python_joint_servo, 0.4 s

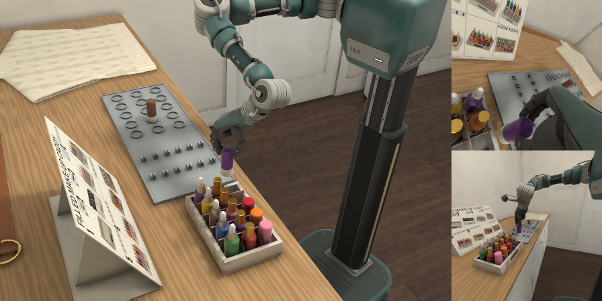R joints 86 29 -107 110 61 -106 148, 483 -106 158, 0 -1 -100, 42 -91 0, 25, tips 14 26 124, 24 67 126, 6 66 126, -10 43 56, -22 42 51. Torso joints 819. Base. Camera 1141 661 913, -52 -61 -60, -77 64 2
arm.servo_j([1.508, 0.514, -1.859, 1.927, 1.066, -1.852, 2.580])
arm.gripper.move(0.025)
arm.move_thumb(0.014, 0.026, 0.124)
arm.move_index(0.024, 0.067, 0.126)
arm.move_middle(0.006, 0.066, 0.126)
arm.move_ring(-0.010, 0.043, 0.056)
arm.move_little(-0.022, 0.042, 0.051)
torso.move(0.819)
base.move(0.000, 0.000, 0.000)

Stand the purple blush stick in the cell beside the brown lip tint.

arm.servo_j([1.520, 0.276, -1.876, 1.720, 1.151, -1.819, 2.614])
arm.gripper.move(0.011)
arm.move_thumb(0.016, 0.039, 0.121)
arm.move_index(0.023, 0.059, 0.124)
arm.move_middle(0.006, 0.059, 0.123)
